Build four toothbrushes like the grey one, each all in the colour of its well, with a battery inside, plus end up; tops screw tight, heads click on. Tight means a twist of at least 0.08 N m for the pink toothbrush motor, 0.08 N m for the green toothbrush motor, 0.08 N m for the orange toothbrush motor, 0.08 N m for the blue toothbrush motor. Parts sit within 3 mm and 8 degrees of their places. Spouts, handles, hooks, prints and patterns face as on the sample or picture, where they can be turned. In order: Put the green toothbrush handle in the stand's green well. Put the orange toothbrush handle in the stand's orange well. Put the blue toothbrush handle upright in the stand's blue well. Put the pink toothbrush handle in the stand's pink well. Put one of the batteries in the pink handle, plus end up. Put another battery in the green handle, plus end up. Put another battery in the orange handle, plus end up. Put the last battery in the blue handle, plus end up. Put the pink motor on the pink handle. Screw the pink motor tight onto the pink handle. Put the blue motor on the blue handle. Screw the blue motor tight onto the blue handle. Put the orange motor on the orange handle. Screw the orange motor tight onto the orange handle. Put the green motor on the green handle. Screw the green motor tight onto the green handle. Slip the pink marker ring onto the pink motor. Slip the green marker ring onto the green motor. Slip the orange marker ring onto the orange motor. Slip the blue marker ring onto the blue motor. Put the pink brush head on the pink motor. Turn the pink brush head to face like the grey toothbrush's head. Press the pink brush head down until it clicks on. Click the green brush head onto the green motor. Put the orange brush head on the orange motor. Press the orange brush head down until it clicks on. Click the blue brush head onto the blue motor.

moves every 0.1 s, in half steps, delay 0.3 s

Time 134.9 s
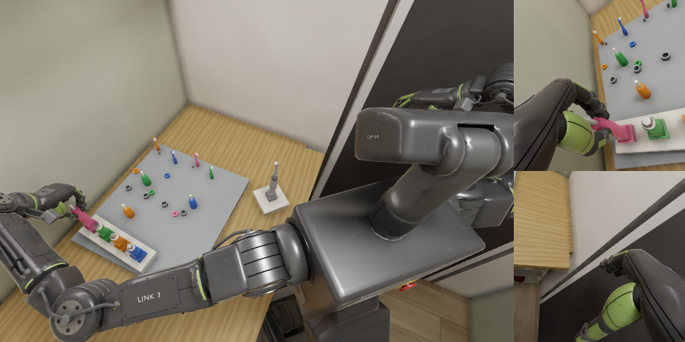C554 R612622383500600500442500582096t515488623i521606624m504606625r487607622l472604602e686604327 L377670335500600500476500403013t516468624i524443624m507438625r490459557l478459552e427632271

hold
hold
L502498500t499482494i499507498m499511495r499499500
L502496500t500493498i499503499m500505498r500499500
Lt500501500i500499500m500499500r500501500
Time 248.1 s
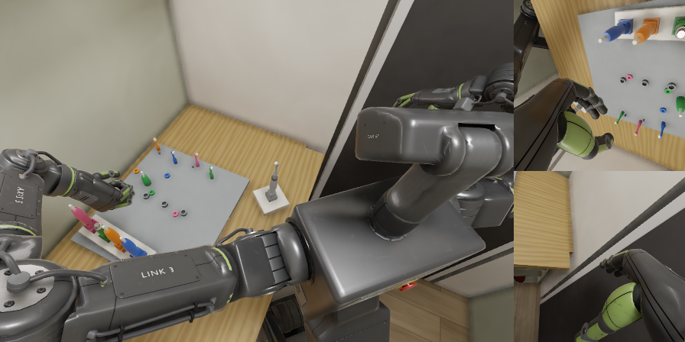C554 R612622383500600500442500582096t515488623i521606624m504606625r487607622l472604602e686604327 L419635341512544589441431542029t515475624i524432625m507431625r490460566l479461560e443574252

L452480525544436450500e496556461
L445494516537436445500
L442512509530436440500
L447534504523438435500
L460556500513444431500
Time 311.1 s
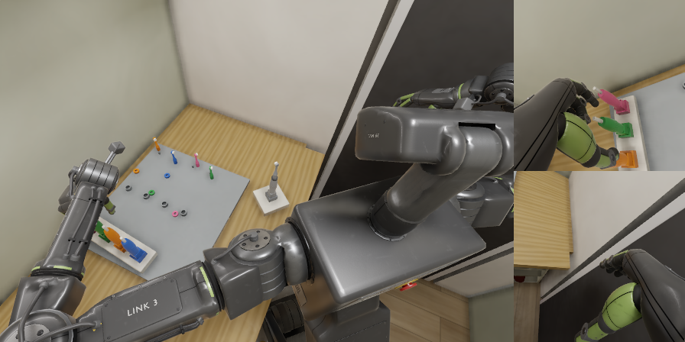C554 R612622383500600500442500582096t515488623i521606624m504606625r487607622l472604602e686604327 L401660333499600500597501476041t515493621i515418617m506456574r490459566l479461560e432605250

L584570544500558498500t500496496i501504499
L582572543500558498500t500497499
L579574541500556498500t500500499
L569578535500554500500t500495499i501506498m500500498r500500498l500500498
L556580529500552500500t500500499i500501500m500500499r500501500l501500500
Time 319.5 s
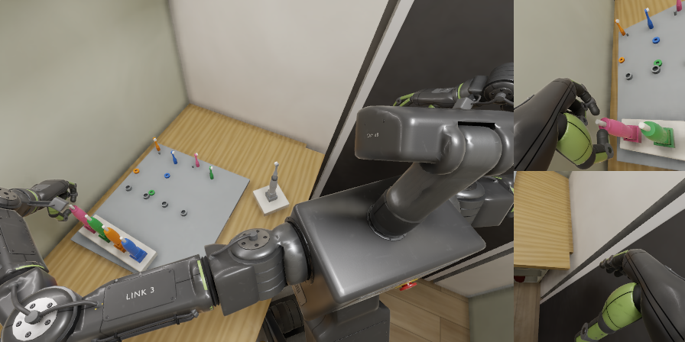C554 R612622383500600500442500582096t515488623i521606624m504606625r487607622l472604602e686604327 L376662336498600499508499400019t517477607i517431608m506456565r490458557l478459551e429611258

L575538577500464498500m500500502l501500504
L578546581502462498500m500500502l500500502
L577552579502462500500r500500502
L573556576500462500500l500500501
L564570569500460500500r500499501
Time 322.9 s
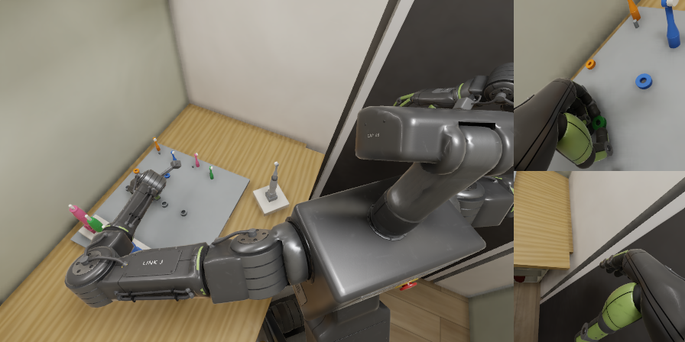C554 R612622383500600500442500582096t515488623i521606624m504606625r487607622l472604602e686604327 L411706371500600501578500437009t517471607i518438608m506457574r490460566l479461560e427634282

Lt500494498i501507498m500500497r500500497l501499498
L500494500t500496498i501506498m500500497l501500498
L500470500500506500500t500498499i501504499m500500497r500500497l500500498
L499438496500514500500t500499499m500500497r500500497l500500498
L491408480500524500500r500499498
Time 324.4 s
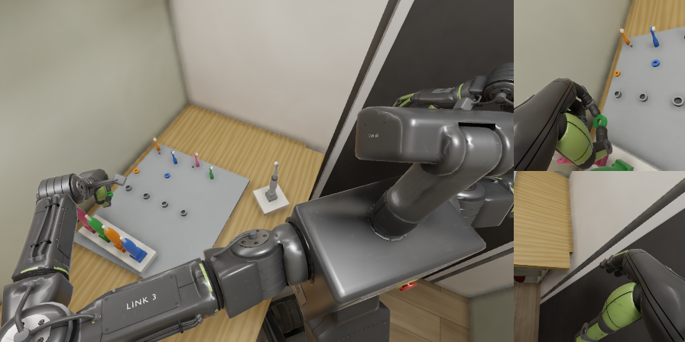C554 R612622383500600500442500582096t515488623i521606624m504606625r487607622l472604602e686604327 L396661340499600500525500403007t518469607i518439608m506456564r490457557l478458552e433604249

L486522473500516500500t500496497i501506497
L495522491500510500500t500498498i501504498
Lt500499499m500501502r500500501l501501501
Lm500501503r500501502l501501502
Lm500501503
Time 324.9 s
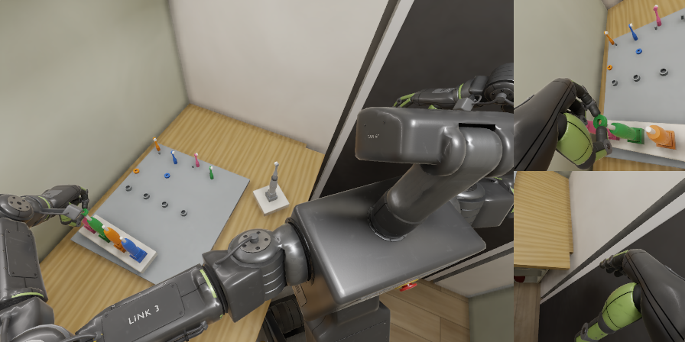C554 R612622383500600500442500582096t515488623i521606624m504606625r487607622l472604602e686604327 L389660327500600500505500400008t518469607i518439608m506455563r490457556l478458551e435604246

Lr500501502
hold
hold
L503500505
hold
L502498502
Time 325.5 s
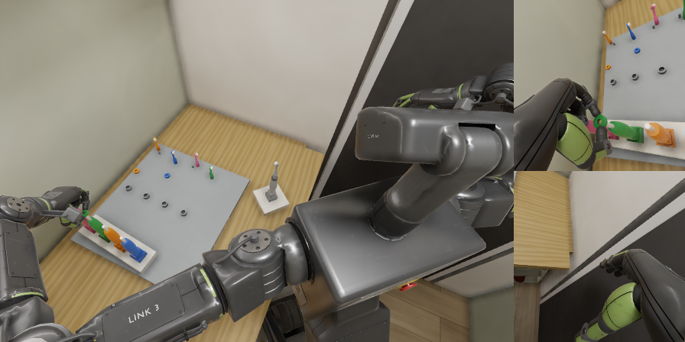C554 R612622383500600500442500582096t515488623i521606624m504606625r487607622l472604602e686604327 L389660327500600499505499400007t518469607i518439608m506456566r490459559l479459553e435604246

hold
hold
L500500500498500502500
L500502498497500506500
L502504498497500508500
L502506500
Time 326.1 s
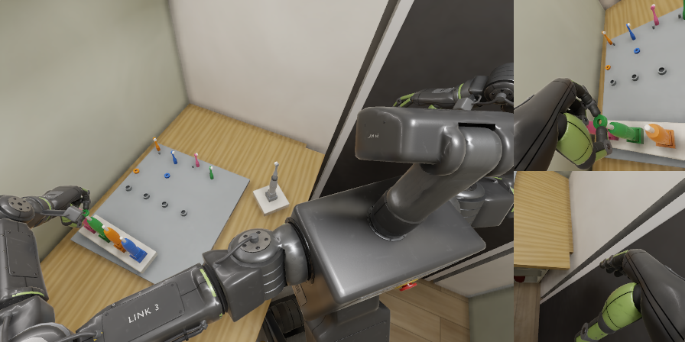C554 R612622383500600500442500582096t515488623i521606624m504606625r487607622l472604602e686604327 L389661328499600499505499400007t518469607i518439608m506456566r490459559l479459553e434604246

L500510500
L500512500
L500510502
L502510502
L502510500
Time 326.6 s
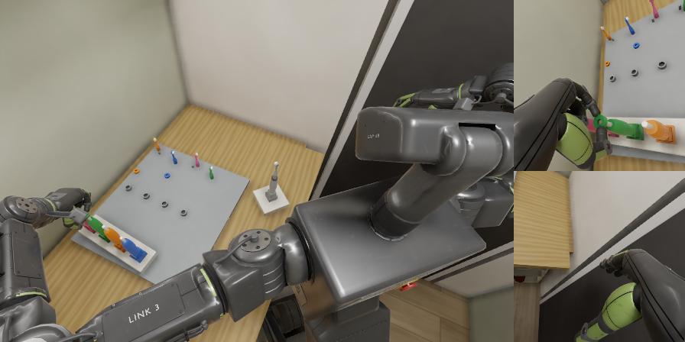C554 R612622383500600500442500582096t515488623i521606624m504606625r487607622l472604602e686604327 L389663327496600498505498400007t518469607i518439608m506456566r490459559l479459553e435604246

L502510500
L502510502
L502510502
L500510500
L500510500
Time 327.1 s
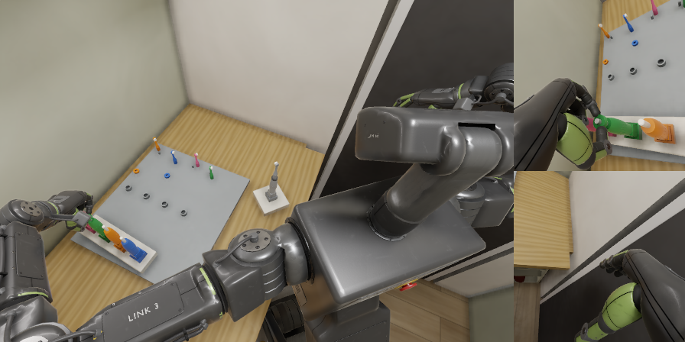C554 R612622383500600500442500582096t515488623i521606624m504606625r487607622l472604602e686604327 L389666327496600498505498400007t518469607i518439608m506456566r490459559l479459553e435604246

L502506502
hold
hold
Li500503499m500500501l500500501
L500496500t500499499i500501499
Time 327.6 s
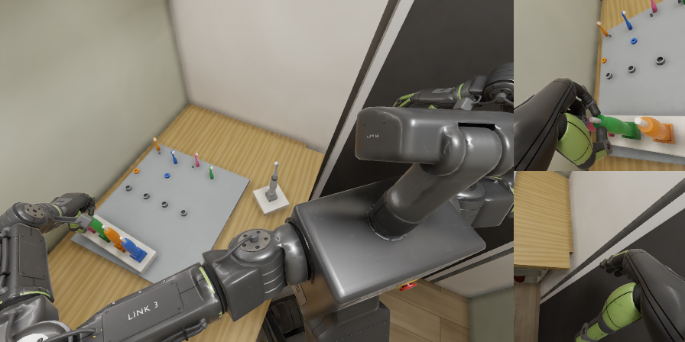C554 R612622383500600500442500582096t515488623i521606624m504606625r487607622l472604602e686604327 L389669327496600498505498400007t518469607i518439608m506456566r490459559l479459553e434604246

Lt500501500i500499500m500500499l500500499
L500492502t500503500i500498500m500500499l500500499
L502472502500496500500t500505501i500496500
L501452504500488500500t499510501i499490499m500500503r500500502l500500502
L501452518500474498500t499507501i499491500m500501506r500500503
L502468537501462496500t499504499i499495500m500500506r500500504l501502503
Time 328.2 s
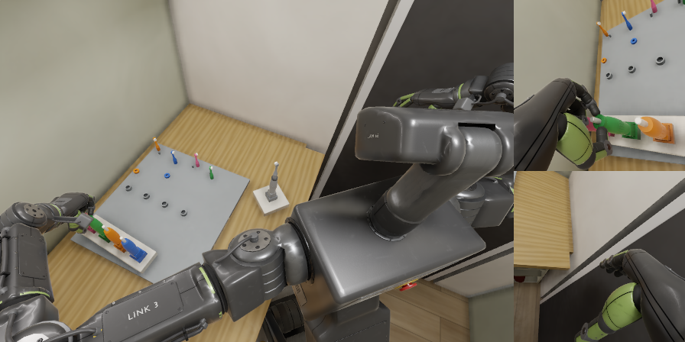C554 R612622383500600500442500582096t515488623i521606624m504606625r487607622l472604602e686604327 L389667327496600497505498400010t518471607i518437608m506456566r490459559l478459553e435604246

L501496559501448494500t500500499m500500505l501502503
L500522575503438494500m500500503r500500502l501501504
L501538581505434495500r500500502l500500503
L503544582505434495500m500500501
L504546580507430495500
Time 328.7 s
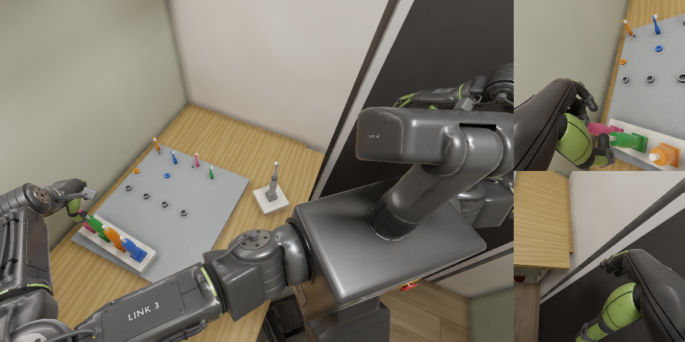C554 R612622383500600500442500582096t515488623i521606624m504606625r487607622l472604602e686604327 L390661336500600497538497408022t517479607i517428608m506456573r490459563l479461557e432603251

L502548579509428497500r500501501
L501548581508428499500
L503550582508428499500r500501501e490578604
L504550580508428499500e500572613
L503548582508428501500e513570624
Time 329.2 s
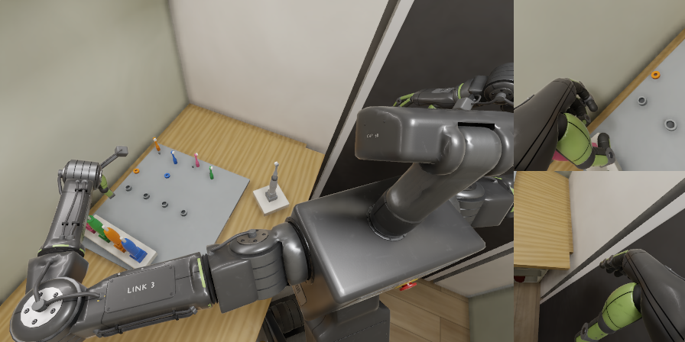C554 R612622383500600500442500582096t515488623i521606624m504606625r487607622l472604602e686604327 L390673358505600505585498448022t517479607i517428608m506456574r490459565l478461559e426621270

L504550580508428501500e528568632
L506550578508430501500e541558636
L506550574508432503500e553544636
L506550566505436505500e564528634
L506546552503446505500e566512618
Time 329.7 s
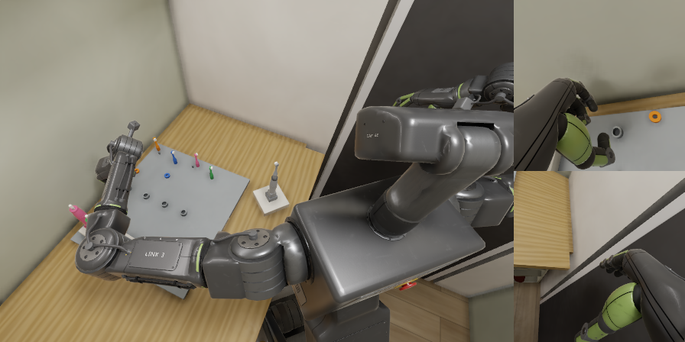C554 R612622384500600500442500582096t515488623i521606624m504606625r487607622l472604602e686604327 L390687380499599515599499511021t517479607i517428608m506456574r490460566l478461559e431639303

L504540537503460505500
L503526519502476502500
L501510504502490500500
L498500498
hold
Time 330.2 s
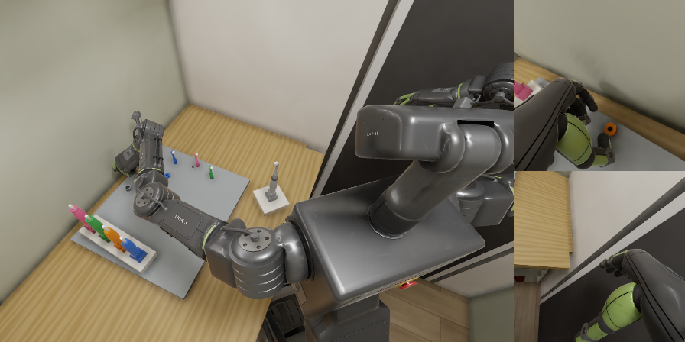C554 R612622384500600500442500582096t515488623i521606624m504606625r487607622l472604602e686604327 L391699395489598516583500556021t517479607i517428608m506456574r490460566l478461559e446642331

Lt500498500i500501500
L500508498t500495500i500505500
L500520498500500502500
L501528496502498502500i500505500
L501528496t500498500i500505500
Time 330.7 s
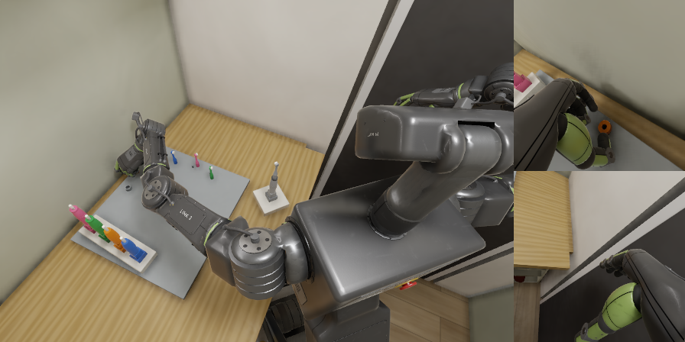C554 R612622384500600500442500582096t515488623i521606624m504606625r487607622l472604602e686604327 L391700395489598517581500558020t517478607i517429608m506456574r490460566l478461559e447643332

L499518496i500505500
L500506498t501498500i501505500
L500502498t501497500i501505500
Lt500496500i500505500
Lt500497500i500501500
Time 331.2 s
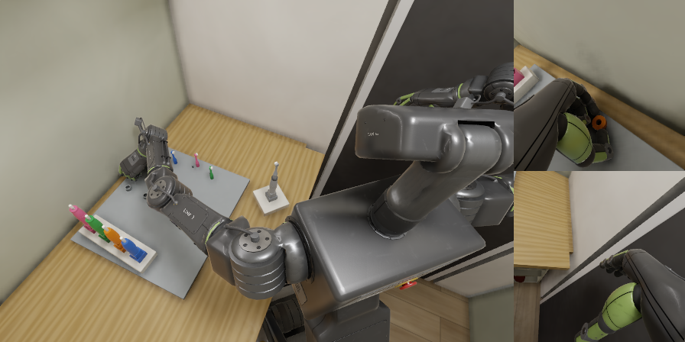C554 R612622384500600500442500582096t515488623i521606624m504606625r487607622l472604602e686604327 L391706395487598517581500559012t517473606i518437608m506456574r490460566l478461559e449644333

Lt500499499i500502498
Lt500497498i501504497m500500497r500500497l500500498
Lt500495498i501506497l501500497
Lm500500497r500500497
Lm500500497r500500497l501499497
Lm500500497r500500497
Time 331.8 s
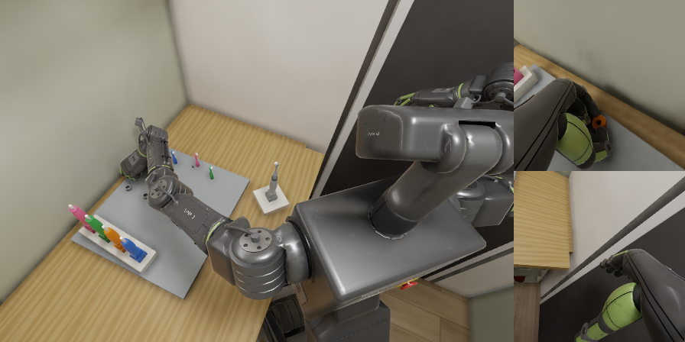C554 R613622384500600500442500582096t515488623i521606624m504606625r487607622l472604602e686604327 L391706395487598517581500559007t518470606i518439608m506456572r490460564l479461558e449644333

L498484498500504500500t500497498m500500497r500500497l500500498
L499458496500506500500m500500497r500500497l500500498
L500426490500512500500t500498498m500500497l500500498
L501402478500522500500t499500499i501504498m500500497r500499498l500499498
L505396454500528500500m500499498
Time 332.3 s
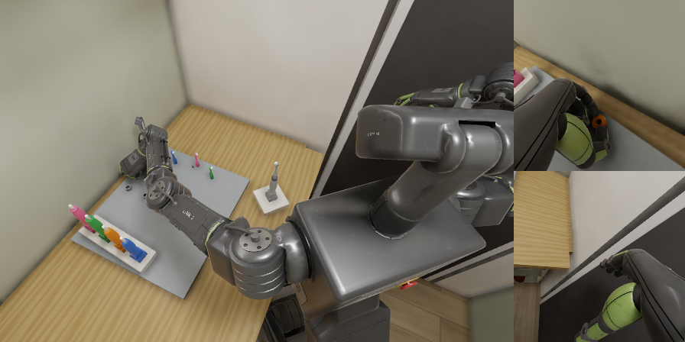C554 R612622384500600500442500582096t515488623i521606624m504606625r487607622l472604602e686604327 L391702395488598517582500557007t518469606i518439608m506456567r490460560l479460554e447644330

L511404431498530500500r500498499e436470393
L514422411498530498500t500498499i501505498l500499500e443464377
L516442397498530498500m500500499r499499499l500499499e453460365
L518454389500530498500t500497498i501506497r499499499
L518458385500530498500t500496498
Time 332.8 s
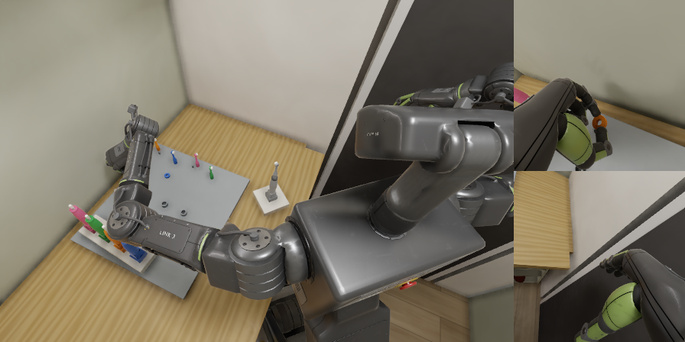C554 R612622384500600500442500582096t515488623i521606624m504606625r487607622l472604602e686604327 L393678381492598519593501536008t517470606i518439608m506455564r490458558l478459552e431637305

L518458385498532498500r500499499
L520460386498532498500
L520460388498530498500m500499499
L520458388498530500500e552368375
L520462390498530500500e571380386
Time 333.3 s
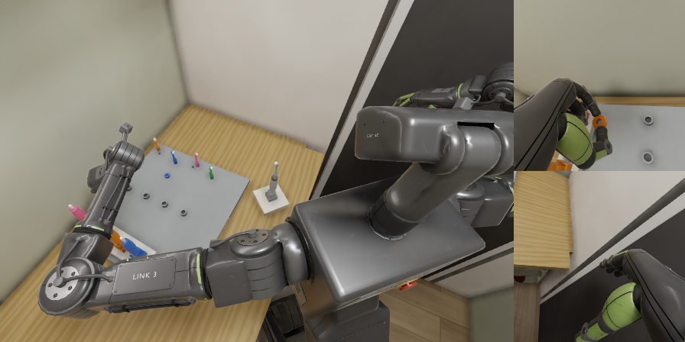C554 R612622383500600500442500582096t515488623i521606624m504606625r487607622l472604602e686604327 L398667351497598520600501508007t518469607i518439608m506456563r490457556l478458551e426617267

L517468393500528498500
L514484415500522498500
L509502443500514498500t499498498
L503510470498508500500t499499498i501505497
Lt499501499i500504498m500501501
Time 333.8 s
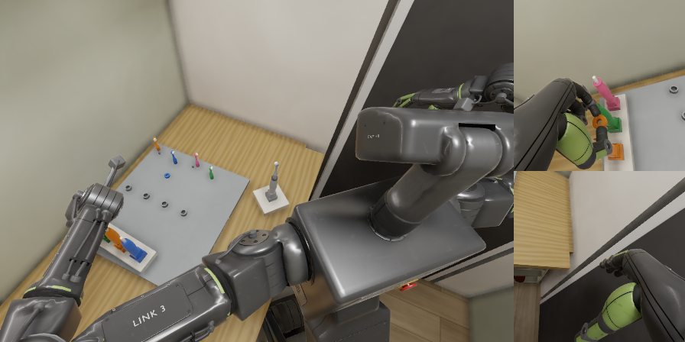C554 R613622383500600500442500582096t515488623i521606624m504606625r487607622l472604602e686604328 L403659323502598520598501482008t518469607i518439608m506455562r490457556l478458551e444589238

L498502502m500501503r500501501l501501501
L500500502r500501502l501501502
Li501503499m500500503
L502500502
L501504506
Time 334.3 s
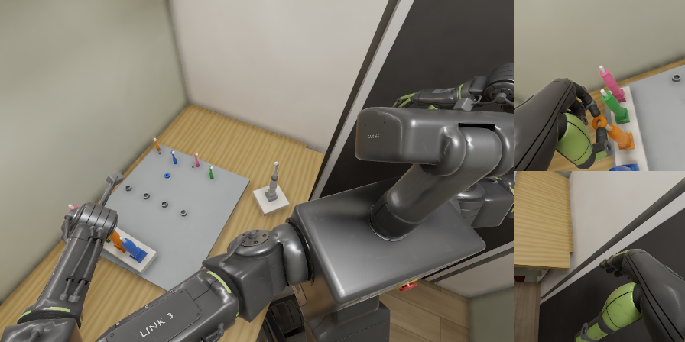C554 R612622383500600500442500582096t515488623i521606624m504606625r487607622l472604602e686604327 L404661319503598519598501479008t517471606i518440608m506456565r490458557l479459552e447587236

L501508508498500498500
L499510506
L499510504
L502512502
L502512500
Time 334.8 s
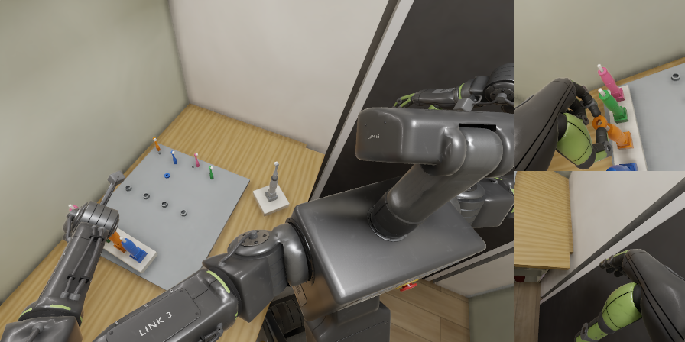C554 R612622383500600500442500582096t515488623i521606624m504606625r487607622l472604602e686604327 L404662320504598518598500479009t517471606i519440608m506455566r490458558l479459553e446587237

L500510500
L500510502
L500510502
L502510502
L502510502
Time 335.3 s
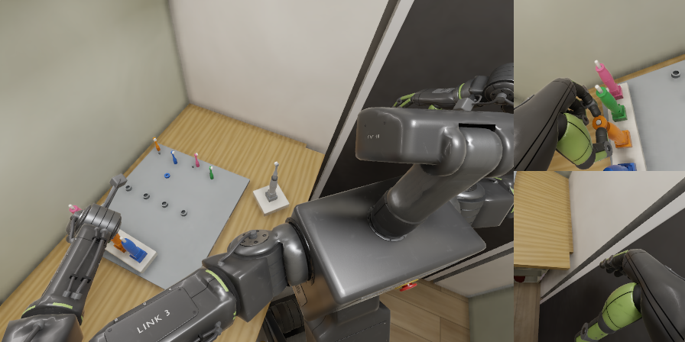C554 R612622383500600500442500582096t515488623i521606624m504606625r487607622l472604602e686604327 L404665320504598518598500479009t517471606i519440608m506455566r490458558l479459553e445588238

L500512502
L500510502
L500508500
hold
hold
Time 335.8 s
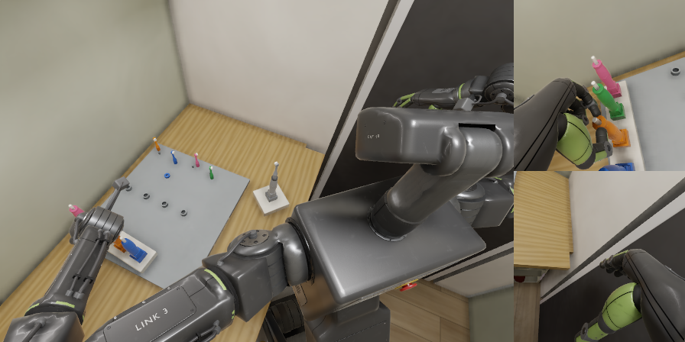C554 R612622383500600500442500582096t515488623i521606624m504606625r487607622l472604602e686604327 L404669320504598518598500479009t517471606i519440608m506455566r490458558l479459553e444590238

hold
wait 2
L498500502
hold
hold
L502498502t501499499i500502499r500500501l500500501
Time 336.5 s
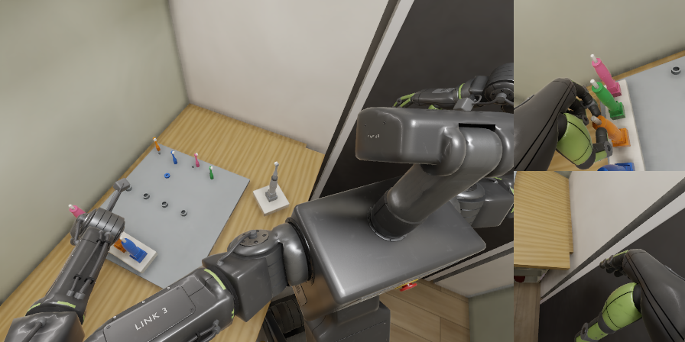C554 R612622383500600500442500582096t515488623i521606624m504606625r487607622l472604602e686604327 L404669320504598518598500479009t517471606i519440608m506455566r490458558l479459553e443590238

L502496502t500499500i500501500
L500496502t500501500i500499500r500500499l500500499
L500494502t499503500i500497500r500500499l500500499
L500474502t499505500i500495500
L501452504t499509500i499489499m500501503r500500502l501501502
